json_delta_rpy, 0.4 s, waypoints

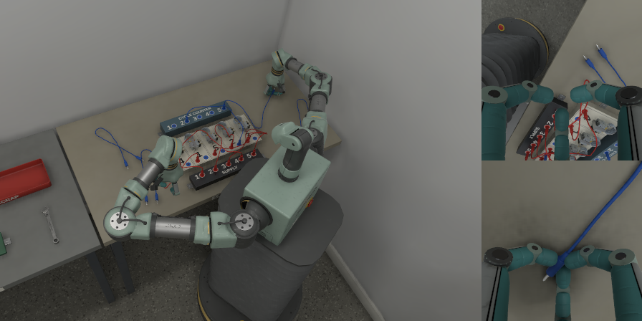R 425 -658 -2, 0 0 -100, 95 32 0, 9, tips 0 -14 132, 9 7 130, -10 8 130. L 383 167 186, 0 0 -100, 81 58 0, 24, tips 0 20 133, 17 -10 132, -17 -10 133. Base. Camera -176 767 1540, 26 -52 -81, -81 -58 11

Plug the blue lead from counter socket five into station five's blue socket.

{"right": {"position": {"x": -0.2, "y": 9.1, "z": 68.8}, "rotation": {"roll": -0.3, "pitch": 0.3, "yaw": 1.5}, "grip": 0.00, "thumb": {"thumb_x": 0.0, "thumb_y": 5.4, "thumb_z": -2.6}, "index": {"index_x": -3.9, "index_y": -3.6, "index_z": -3.3}, "middle": {"middle_x": 3.5, "middle_y": -4.3, "middle_z": -3.1}}, "left": {"position": {"x": 0.1, "y": 0.0, "z": 0.0}, "thumb": {"thumb_x": 0.0, "thumb_y": 0.2, "thumb_z": 0.1}, "index": {"index_x": 0.0, "index_y": -0.3, "index_z": 0.7}, "middle": {"middle_x": -0.2, "middle_y": -0.2, "middle_z": 0.2}}}
